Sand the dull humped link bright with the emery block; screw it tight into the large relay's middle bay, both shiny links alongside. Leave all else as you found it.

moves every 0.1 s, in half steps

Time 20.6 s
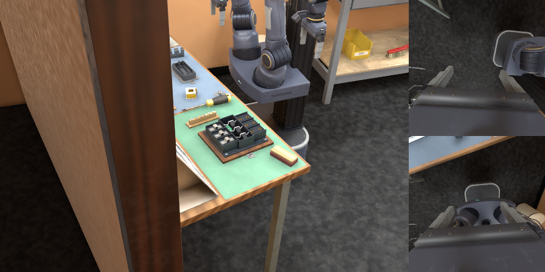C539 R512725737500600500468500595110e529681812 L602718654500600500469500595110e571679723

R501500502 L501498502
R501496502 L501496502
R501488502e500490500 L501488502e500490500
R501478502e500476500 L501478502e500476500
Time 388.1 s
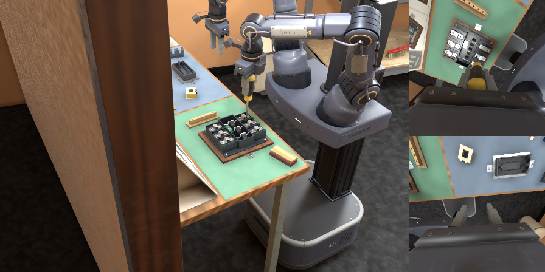C539 R510719655500600500451500587045e569632699 L535710570500600500556500583029e608638545

L503498501500396500500
L503498501500396500500e502494510
L503498501500396500500
L504500500500398500500
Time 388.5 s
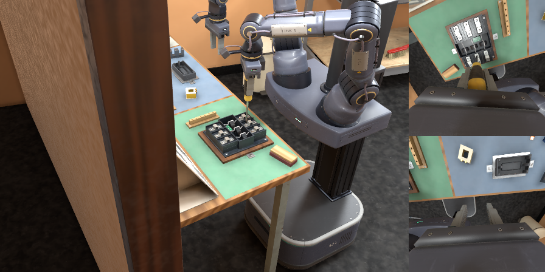C539 R510719655500600500451500587045e569632699 L535710570500600500480500598029e609636548

L503498501500396500500
L501498502500396500500
L501498502500396500500
L501498502498396501500
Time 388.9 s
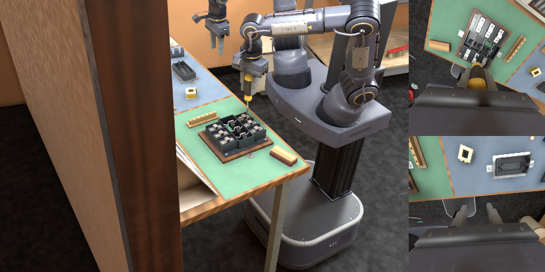C539 R510719655500600500451500587045e569632699 L535710571501600500416501554029e609634552

L501498502498398501500
L503500501501396502500
L502500499501394502500
L500498500500398500500
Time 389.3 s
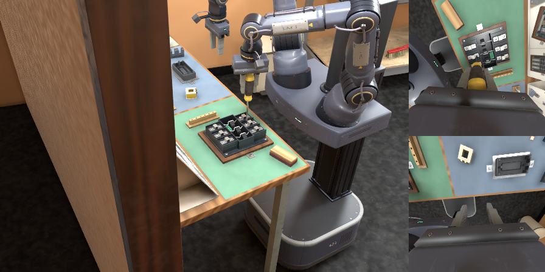C539 R510719655500600500451500587045e569632699 L535710571500600500403500478029e610633556

L500498500500404500500
L503498501500440500500
hold
L502498499500496500500
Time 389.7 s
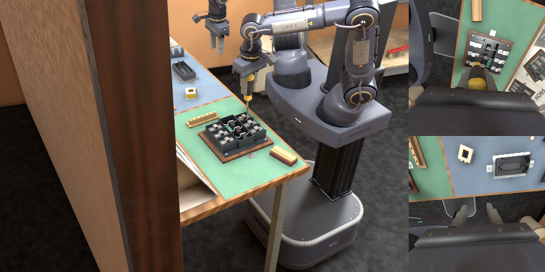C539 R510719655500600500451500587045e569632699 L535710571500600500423501436029e610632558

hold
hold
L503506501
L503512501500508500500
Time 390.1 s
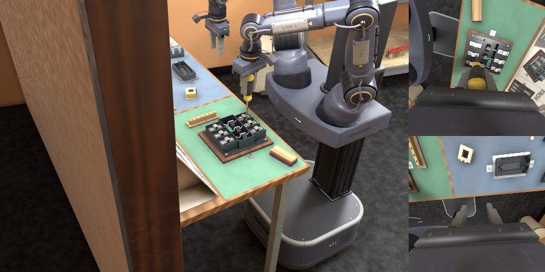C539 R510719655500600500451500587045e569632699 L535711571500600500423501436029e609632558

L504508499500544500500e497506486
L504506499500584500500e498508479
L504506499500600500500
L504506499500604500500
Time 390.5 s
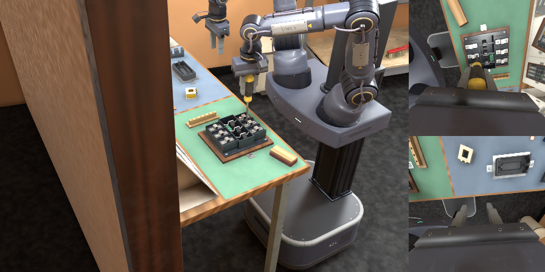C539 R510719655500600500451500587045e569632699 L535711571501600500401501483029e609633555

L504506499500606500500
L504506499500604500500
L503506497501604502500
L503506497501606502500
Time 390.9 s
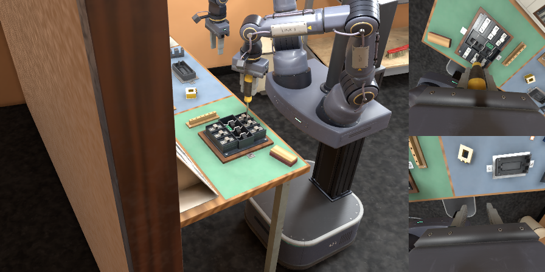C539 R510719656500600500451500587045e569632699 L535711571501600500419500559029e609635552

L503506497499606503500
L501506497498606501500
L501506497498604501500
L501506497499606503500e497512475
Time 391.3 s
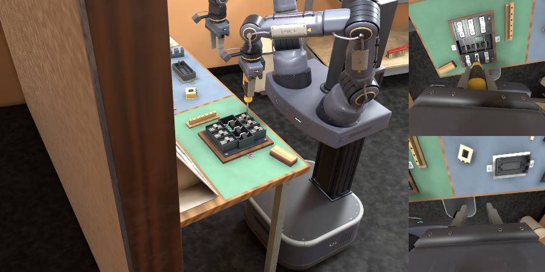C539 R510719656500600500451500587045e569632699 L535711571501600500486500599029e608636549

L501506497501604502500
L501506497501606502500
L499506498501604502500
L499506498501606502500
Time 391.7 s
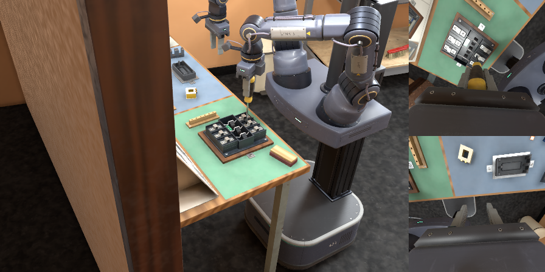C539 R510719655500600500451500587045e569632699 L535711570501600500561500579029e607639544

L500506500501604502500
L500506500501606502500
L501506502501606502500
L501506502501606502500
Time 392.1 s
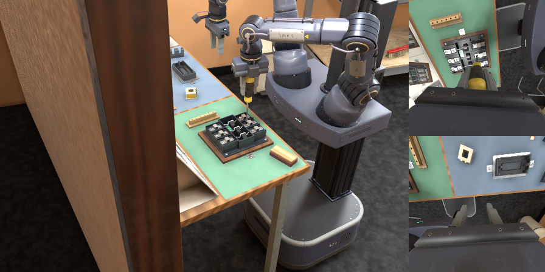C539 R510719655500600500451500587045e569632699 L535711570501600500599499513029e606641540

L501506502501606502500e492520473
L501506502503606501500
L501506502503608501500
L503504501503598501500
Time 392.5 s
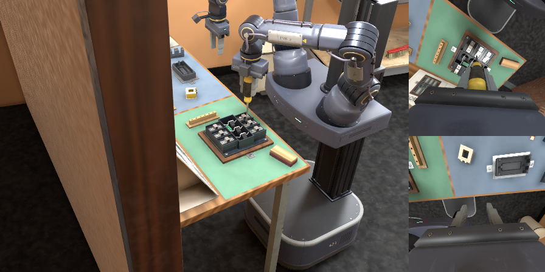C539 R510719655500600500451500587045e569632699 L535711570500600499578500438029e604645535

L503498501503550501500
L503492501502494499500
L503490501500446500500
L503492501500414500500
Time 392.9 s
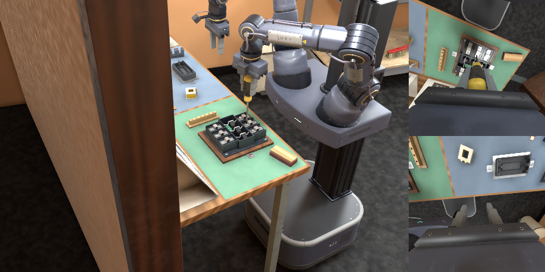C539 R510719655500600500451500587045e569632699 L535710570500600500577500436029e605645535

L503496501500402500500e507486517
L502498499500398500500
L504500499500400500500
L504498500500398500500
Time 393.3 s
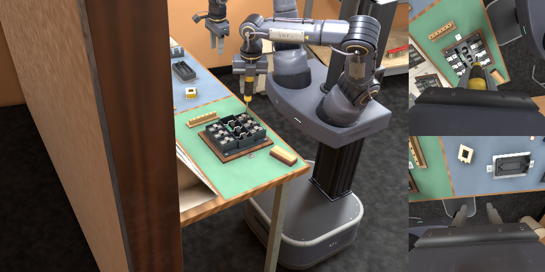C539 R510719655500600500451500587045e569632699 L535710570500600500600500506029e606642540

L504498500500398500500
L502498499500398500500
L502498499500398500500
L503498501500398500500
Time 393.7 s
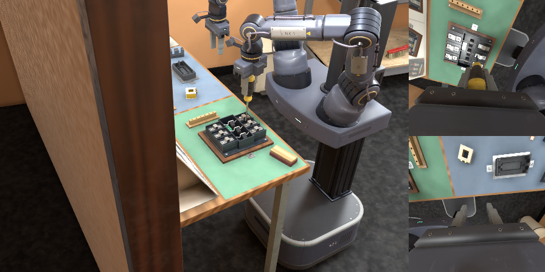C539 R510719655500600500451500587045e569632699 L535710570500600500566500575029e608638544

L503498503500400500500
L503498501500398500500
L503498501500398500500e500494511
L503498501500398500500
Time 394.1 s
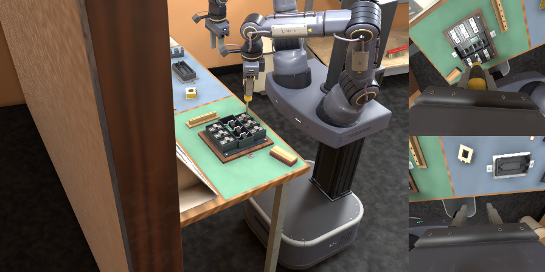C539 R510719655500600500451500587045e569632699 L535710570500600500494500600029e609636548

L502500499500400500500
L503498501500398500500
L503498501500398500500
L501498502500398500500
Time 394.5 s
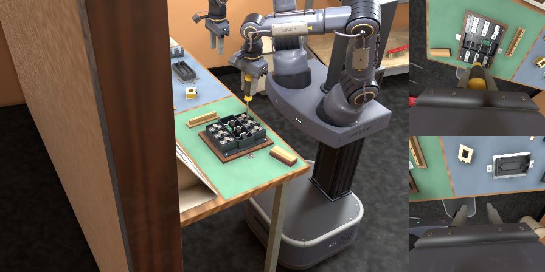C539 R510719655500600500451500587045e569632699 L535710570500600500427500568029e609635551

L501498502500398500500
L501498502500396500500
L503500501498398501500
L502500499498398501500
